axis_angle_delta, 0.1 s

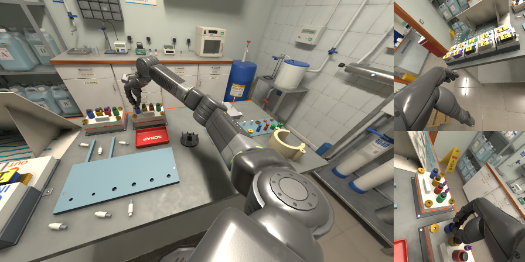R 706 -313 118, 4 1 -100, 97 25 4, 10, tips 14 32 124, 24 57 126, 6 59 125, -10 42 56, -22 42 51. L 261 523 329, -1 0 -100, -100 0 1, 96, tips 15 12 123, 21 -106 124, 4 -106 125, -13 -107 122, -28 -104 102. Base. Head -48 38. Camera 101 -63 473, 46 -59 -66, -74 -67 8

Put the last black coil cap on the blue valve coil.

right position: 0.0 0.1 -0.6; gripper: 0.0; thumb: 0.2 2.0 -0.7; index: -0.2 -1.2 -0.5; middle: 0.0 -0.8 -0.3; ring: 0.0 0.0 0.0; little: 0.1 0.0 0.0
left position: 0.0 0.0 0.0
